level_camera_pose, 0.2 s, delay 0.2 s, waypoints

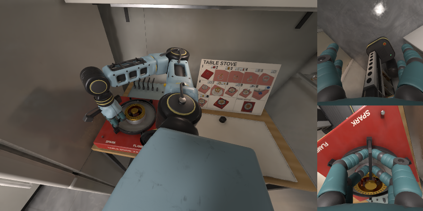R -187 408 274, 0 100 3, -78 -2 63, 0, tips 19 -8 130, 19 8 130, -19 9 130, -19 -8 130. L -221 262 -495, 3 100 -8, -66 8 75, 112, tips 19 66 131, 19 -66 131, -19 -66 131, -19 66 131. Base. Head -75 48. Camera 1395, 0 74 67, 100 0 0
R453602319500600503422498563000t500500500i500500500m500500500r500500500 L445565126503600492434508575112t500500500i500500500m500500500r500500500 B500500500 E500500

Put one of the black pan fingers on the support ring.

R453602319500600502422499563000t500514493i500477487m500478488r500522488 L445565127 E501500
